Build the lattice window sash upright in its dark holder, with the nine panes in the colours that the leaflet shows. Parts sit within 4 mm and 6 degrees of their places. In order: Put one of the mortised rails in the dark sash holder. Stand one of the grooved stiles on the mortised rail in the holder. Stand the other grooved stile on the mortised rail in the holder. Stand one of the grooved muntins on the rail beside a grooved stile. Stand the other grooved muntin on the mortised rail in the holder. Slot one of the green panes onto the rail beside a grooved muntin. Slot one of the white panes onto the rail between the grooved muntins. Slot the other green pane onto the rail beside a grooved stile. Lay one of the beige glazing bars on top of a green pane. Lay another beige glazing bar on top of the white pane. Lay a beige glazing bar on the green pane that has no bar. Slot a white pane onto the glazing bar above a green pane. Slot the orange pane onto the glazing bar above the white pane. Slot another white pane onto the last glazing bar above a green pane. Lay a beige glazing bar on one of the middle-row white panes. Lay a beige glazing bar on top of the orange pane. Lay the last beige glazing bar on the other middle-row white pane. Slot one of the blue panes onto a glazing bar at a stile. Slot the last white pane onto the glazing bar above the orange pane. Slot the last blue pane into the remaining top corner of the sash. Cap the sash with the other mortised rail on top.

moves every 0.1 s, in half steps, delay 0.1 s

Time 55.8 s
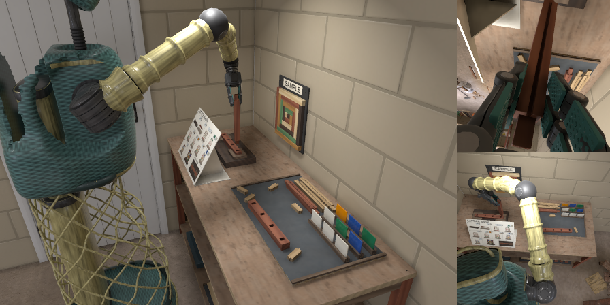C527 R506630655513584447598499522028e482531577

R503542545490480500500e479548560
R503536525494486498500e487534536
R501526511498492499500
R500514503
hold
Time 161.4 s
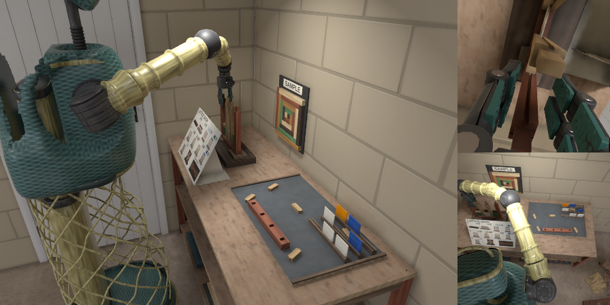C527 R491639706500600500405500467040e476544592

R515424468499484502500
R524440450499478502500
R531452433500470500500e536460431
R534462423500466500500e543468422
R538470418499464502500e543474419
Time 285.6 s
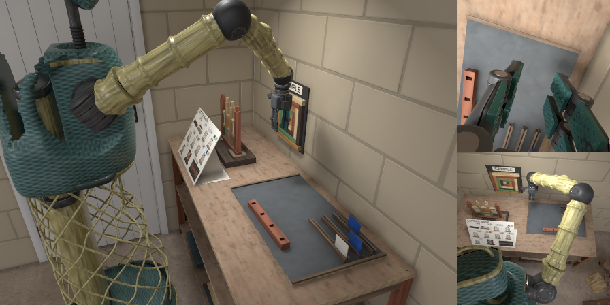C527 R558640588499600500595501532036e501521501

R555532413e512528449
R555532413e511530450
R556532415e511532450
R555532416e510532452
R555534416e509534456
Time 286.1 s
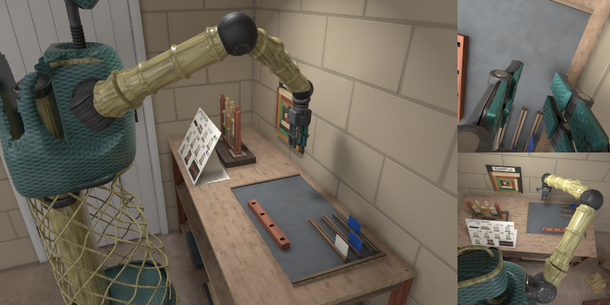C527 R574650564499600500595501532036e505530487

R555536416500500497490e508536458
R555536416e509540459
R555538416
R554538418
R554540418
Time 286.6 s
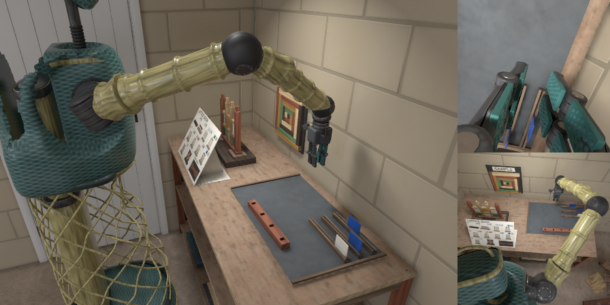C527 R589660540500600500595500532026e507541476

R553542419
R554544418e510554475
R552544416e512556479
R552544416e511556483
R553542419e511560486
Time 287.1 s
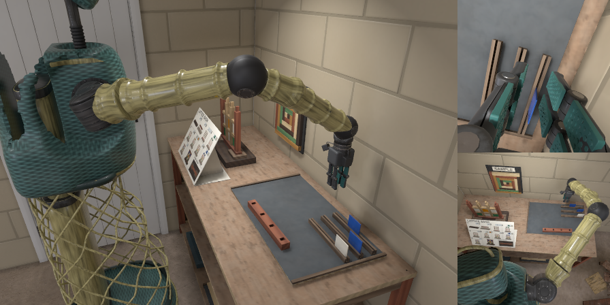C527 R606674514499600500595500533026e510556470

R552544424
R544548433
R535550446
R523542464
R512530484
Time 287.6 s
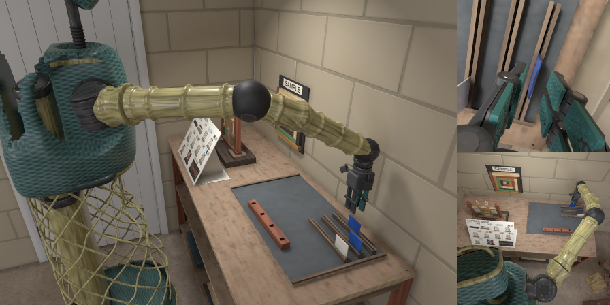C527 R616686499499600500595500532026e513572470

R504514498
R500502503
hold
hold
hold
hold
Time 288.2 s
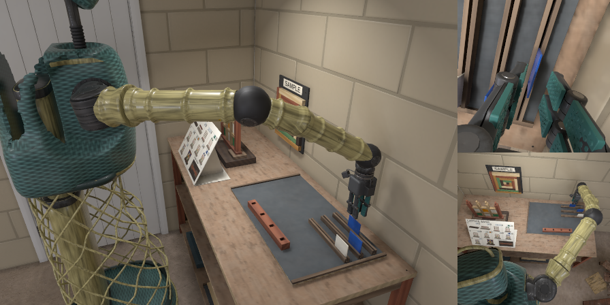C527 R616688499500600500595500532026e513574471

R498498503
R498496503
hold
hold
hold
R499512502
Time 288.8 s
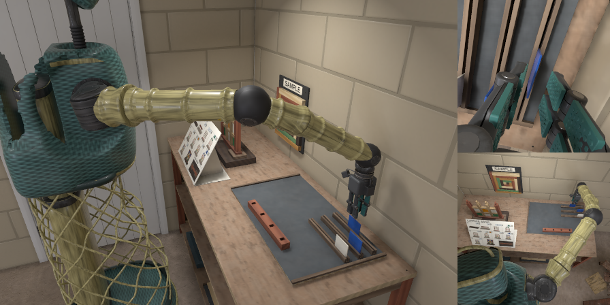C527 R616688499500600500595500532026e513574471

R499526502
R499538502
R499540502
R499532502
R500520500
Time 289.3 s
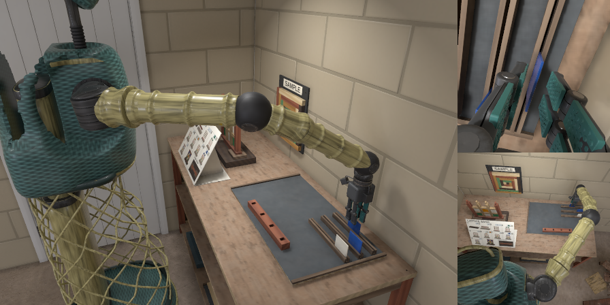C527 R616697499500600500595500533026e514580474

R500508500500500500500
hold
hold
R497498500500500500474
hold
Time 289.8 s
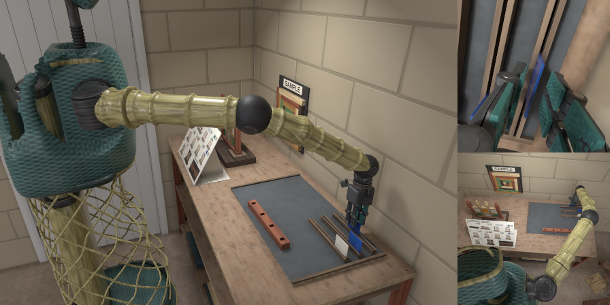C527 R616698499500600500595500533026e514581474

R499498502
hold
hold
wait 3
R499486502
R499470502
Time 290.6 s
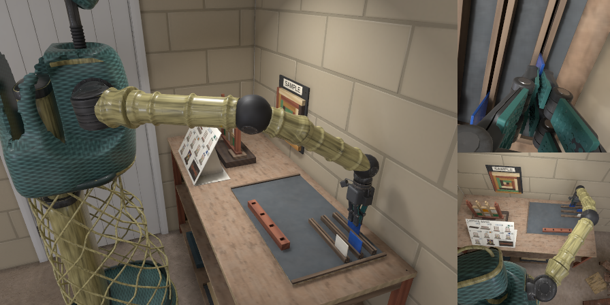C527 R616698499500600500595500533003e514580474

R499444502e492466481
R496424505
R489416517
R481418531
R470430552
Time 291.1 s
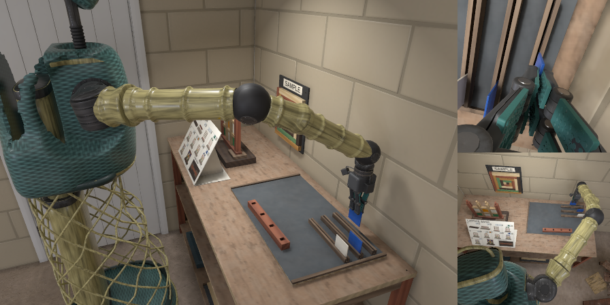C527 R615681502500600500595500532003e512566469

R456444570
R452454582e491446508
R450458588e492450514
R446460589e492450519
R446460589e492450524
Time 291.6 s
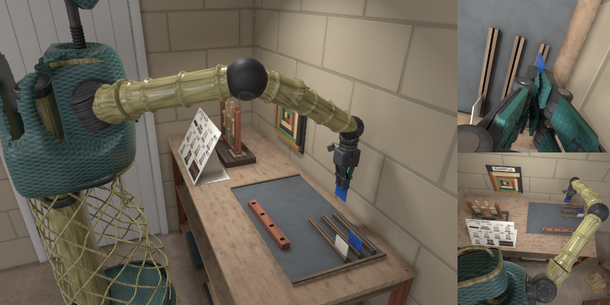C527 R603667522500600500595500532003e509550472

R447460588e494454528
R447460591e494456531
R447460591e493458532
R447462591e492460537
R447462588e492462539
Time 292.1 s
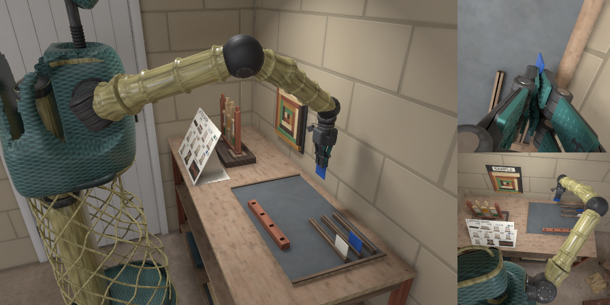C527 R588656546500600500595500532003e507537481

R447462588e492464539
R447462588e493464542
R447464588e492466547
R446466590e490468548
R446466590e489470550
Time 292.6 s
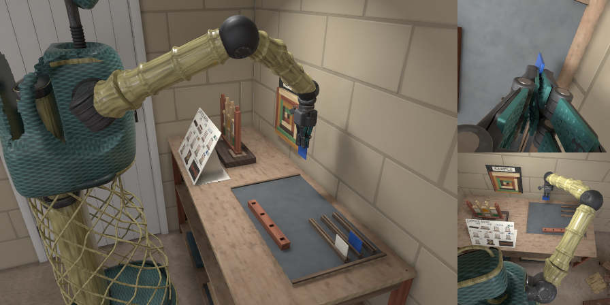C527 R573646571500600500595500532003e504527493

R446464590e490472553
R446466590e488474554
R447466591e488474554
R449466589e487476556
R447468588e486478557
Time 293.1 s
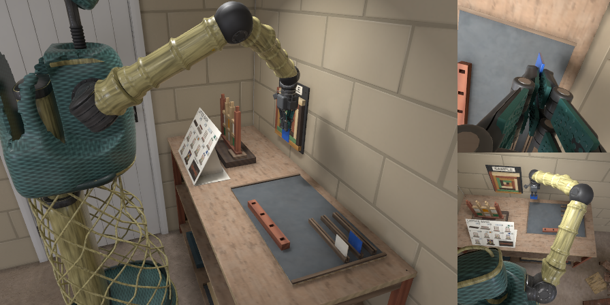C527 R558637595500600500595500532003e501519509

R446468590e485480559
R446466590e482480559
R446466590e482484559
R446466590e481484561
R447466588e479486562
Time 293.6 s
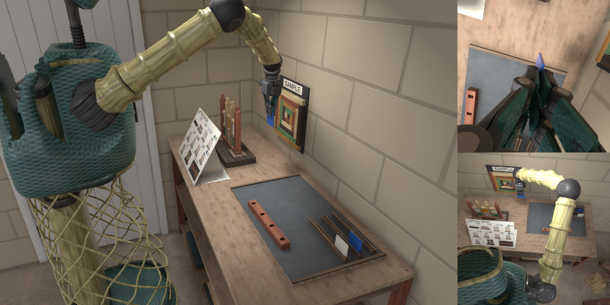C527 R543628620500600500595500532003e495514526

R447468588e478488561
R447468588e477492563
R447466588e475492564
R446468590e475496564
R446470590
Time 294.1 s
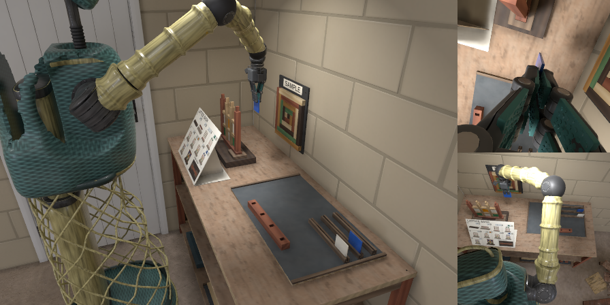C527 R528618645500600500595500532003e488511544

R446474590
R446478590
R446482590e472512569
R444484591e473518570
R444490591
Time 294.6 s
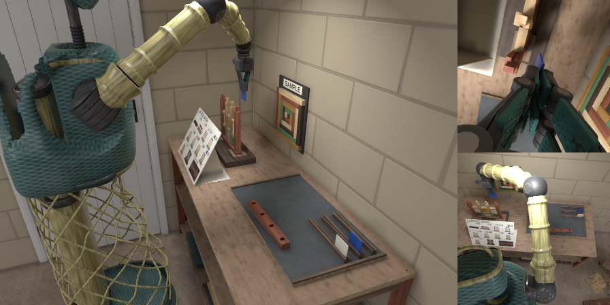C527 R513612670500600500595500532003e480513564

R446494592
R444498591500500500500
R444500591
R447502588
R455510574e480544555
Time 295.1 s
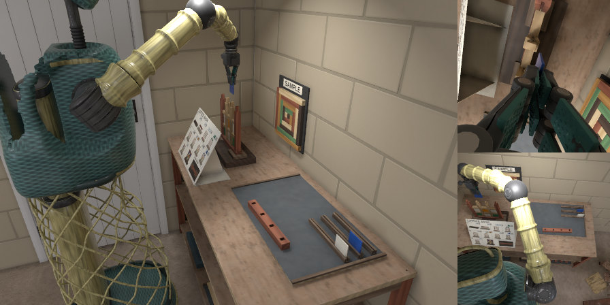C527 R498611695500600499595501532003e468521586

R465520554e503552535
R483524532502500501500e511544519
R493522515e511530509
R496512505e507514501
hold
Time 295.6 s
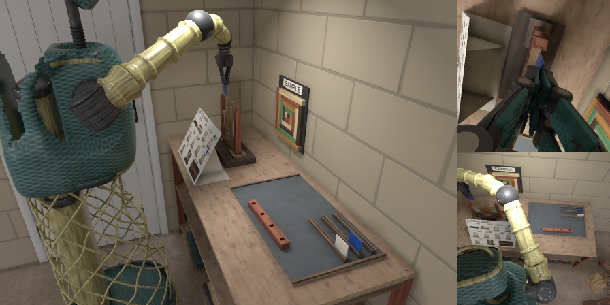C527 R491616706499600499595501532003e470531591

hold
hold
hold
hold
R498500499
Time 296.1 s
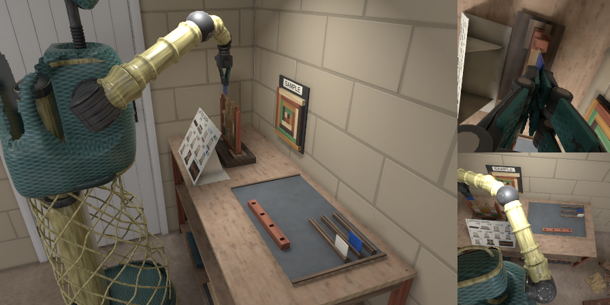C527 R491616706499600500595501533003e470531591

R500502497
hold
hold
hold
R499506502
R499514502
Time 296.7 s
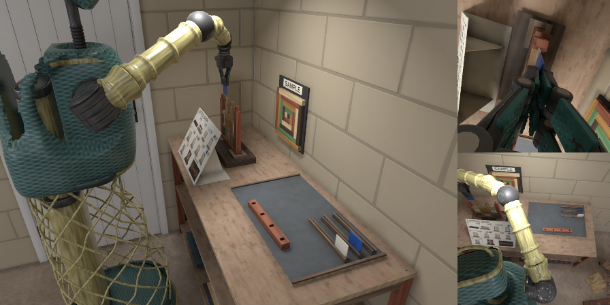C527 R491617706499600500595501532003e470532591

R500522500
R500528500
R500532500
R500534500
R500538500
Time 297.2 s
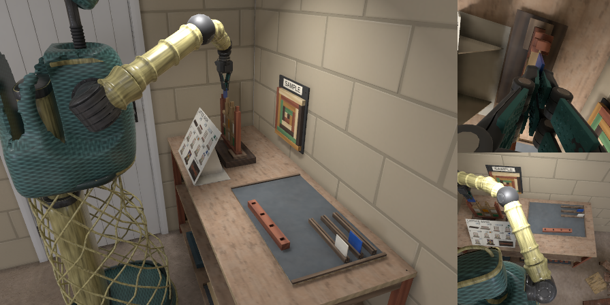C527 R491625706499600500595501533003e471535593

R500542500
R500548500
R501552498e510526503
R500550497e513530503
R500542500e514530501
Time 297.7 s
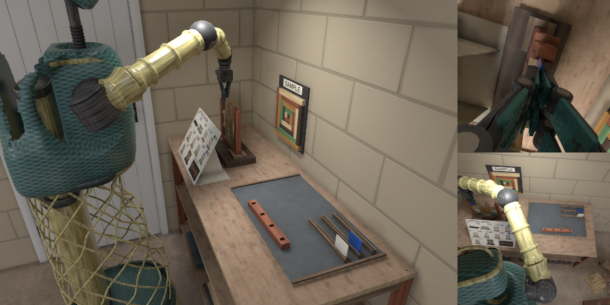C527 R491639706499600500595501533003e473542594

R500528500e515526497
R500514500e514520495
hold
hold
hold
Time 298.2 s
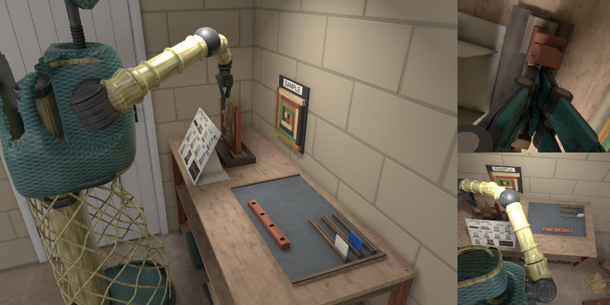C527 R491643706499600500595501533003e475546594

hold
R500500500500500500520
hold
hold
hold
hold
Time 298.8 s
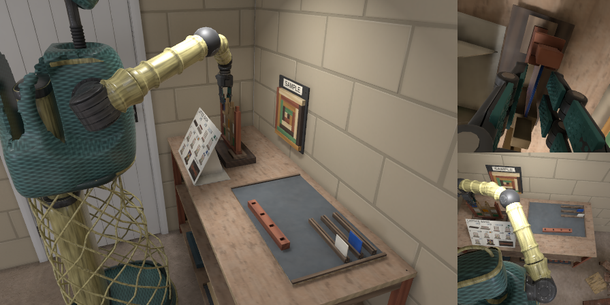C527 R491643706499600500595501533026e475546594

hold
hold
R498476499
R500452497500502500500
R505436484500506500500
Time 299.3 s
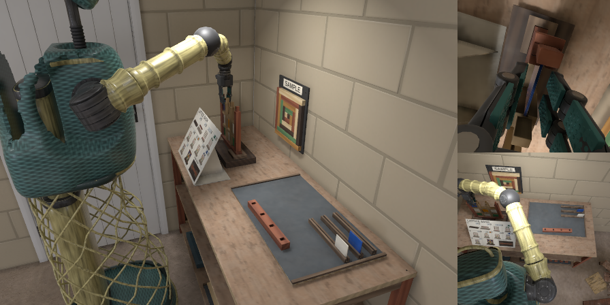C527 R491639706499600500595501532026e475543593

R511434466500512500500e511452463
R524448443500520500500e522446446
R536468424500528500500e527446435
R541482411499534502500e529448426
R541490405499536502500e529450424
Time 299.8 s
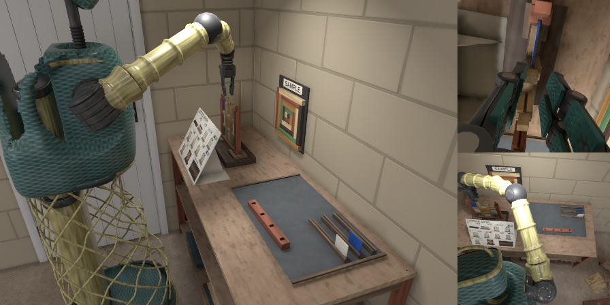C527 R498626692500600500599500514026e480528577

R540494402499538502500e524452423
R542494401499538502500e520454425
R544494400500538500500e516456424
R544492400498538499500e512458426
R542494401497538500500
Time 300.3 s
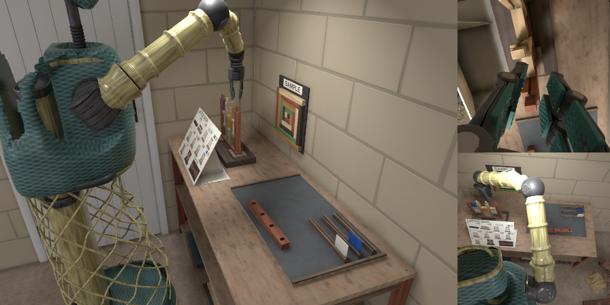C527 R510624665500600501597500478026e486515556

R543496402499538502500
R542500403499536502500
R542504403499536502500e506476434
R542510403500536500500e507480435
R542514403498536499500e505482441
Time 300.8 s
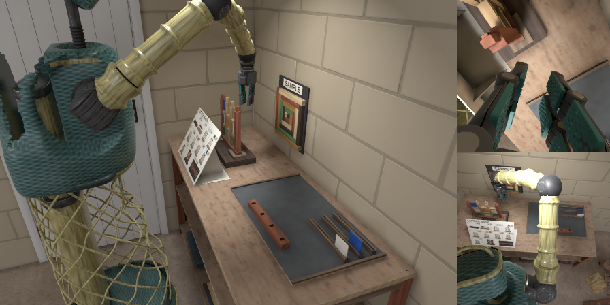C527 R522625637500600501583501445026e487507536

R542518403497538500500
R541524405499538502500
R542528406500536500500
R542530403498536499500e505496451
R541532405497536500500
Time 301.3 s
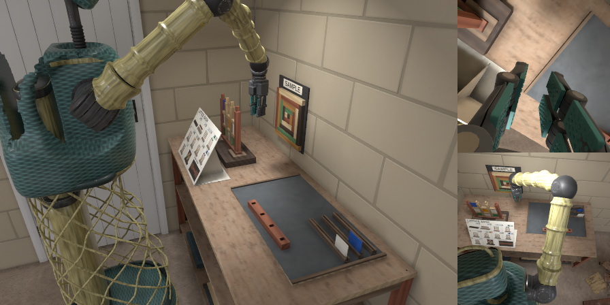C527 R535632608500600500555500417026e489504522

R542530406500536500500
R541530405500536500500
R540530407498536499500e506504459
R541532405498536499500
R541534405500536500500
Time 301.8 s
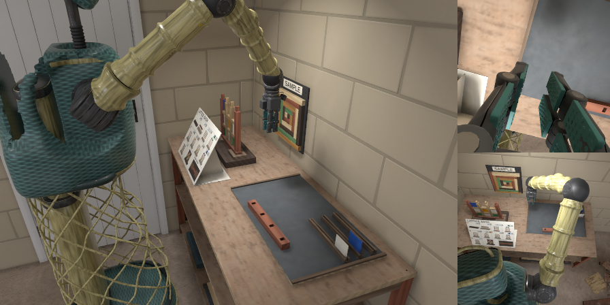C527 R545640584500600500526500404026e491505509

R541532405500536500500
R541530405497536500500e508512463
R540530407498536499500e511516463
R541532405498536499500e510516465
R541532405500536500500
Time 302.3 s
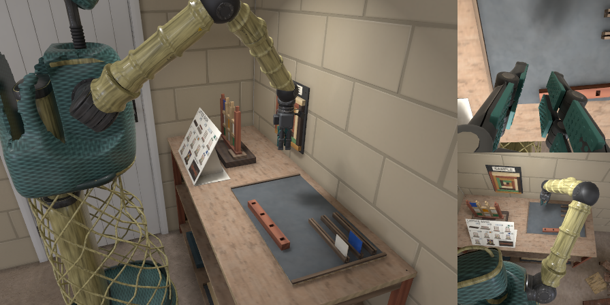C527 R557649557500600500491500400026e493508498

R542534406500536500500
R542534406498536499500
R540534407498536499500e513524467
R540534407500536500500e514528463
R541534405500536500500e514530465
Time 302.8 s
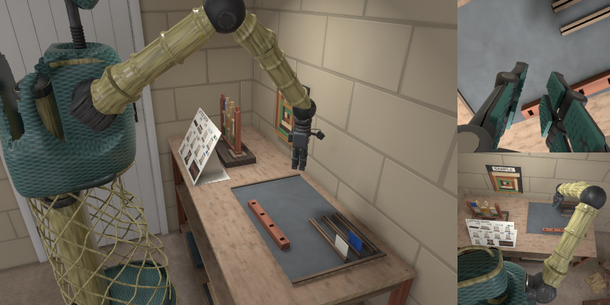C527 R569659531499600500457500409026e497515488

R541536405498536499500e515534468
R541536408498536499500e515536468
R541534408498536499500e515538468
R540534407498536499500
R540536407498536499500
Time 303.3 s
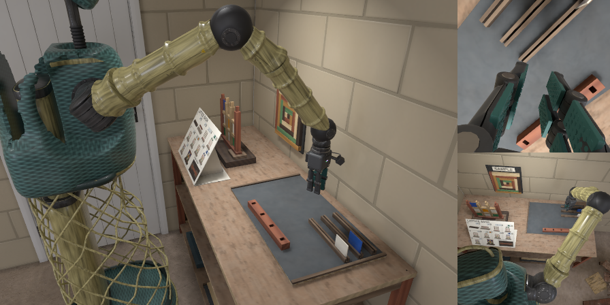C527 R581669504499600500429500430026e501526478

R540538407500536500500
R541536408500536500500e514552465
R538536408498534499500e513552467
R533540422500530497500
R526544437500524497500
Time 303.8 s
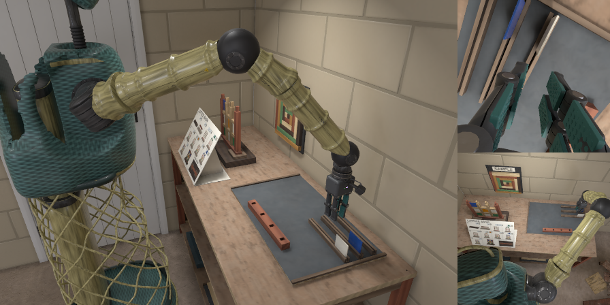C527 R592680479499600500410499457026e506541470

R516538459498516499500
R509530479498508499500
R504514495
hold
hold
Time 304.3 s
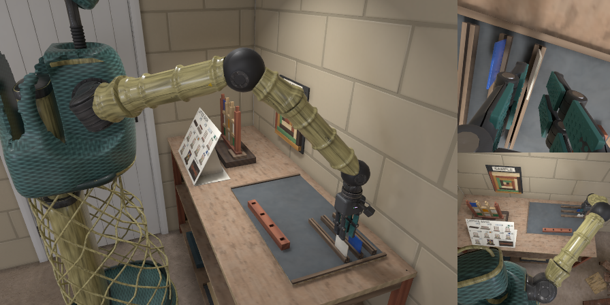C527 R596688470500600500406500467026e508548469

hold
hold
hold
hold
R498498503500502500500
hold
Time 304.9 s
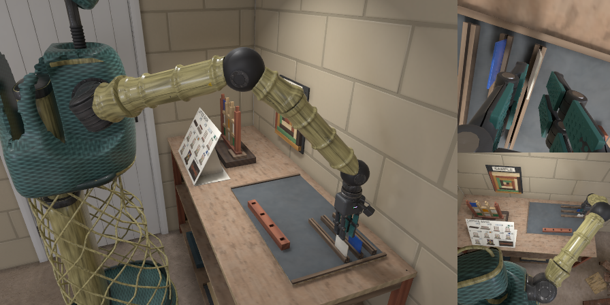C527 R595688471500600500405500468026e508547469

hold
hold
R497512500
R497526500
R499536502
R502538501
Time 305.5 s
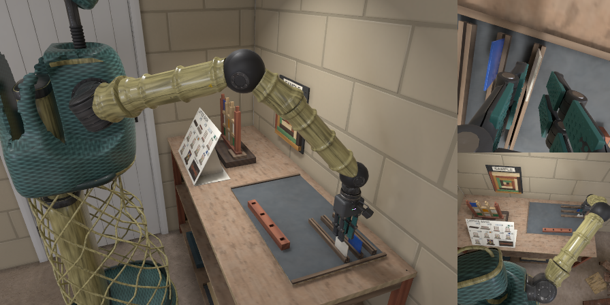C527 R595692471500600500405500468026e509551470

R499532502
R499520502
R499508502
hold
hold
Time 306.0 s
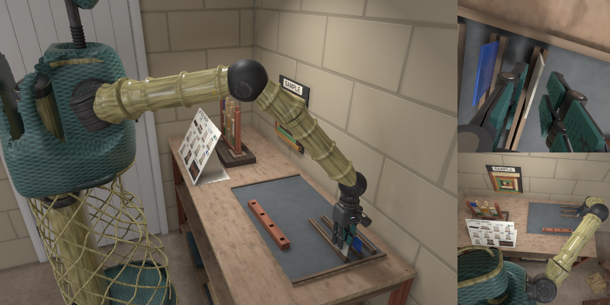C527 R595698471500600500405500468026e510555470

R499498502500500500474
hold
hold
hold
hold
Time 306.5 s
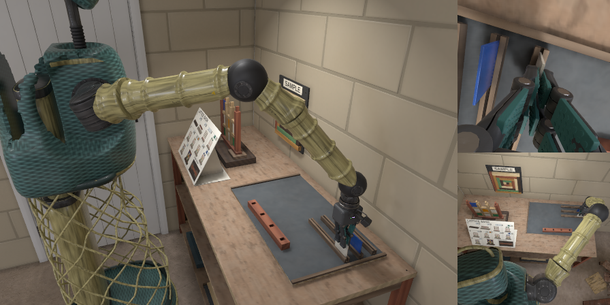C527 R595698471500600500405500468003e510555470

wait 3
R499486502
R499470502
R499446502e486462489
R496426505500498500500
R492414517500492500500
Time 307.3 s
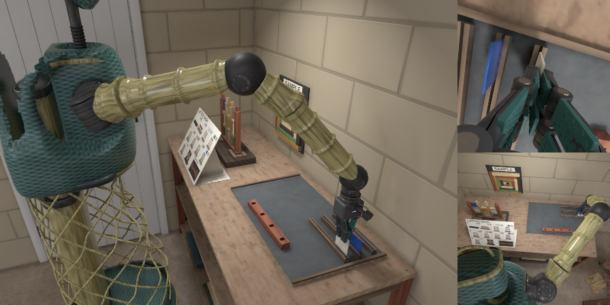C527 R595685471500600501406501466003e507547468

R484416533499488502500
R477428553499480502500
R468438571499470502500e479440514
R462448582499466502500
R461452586500464500500
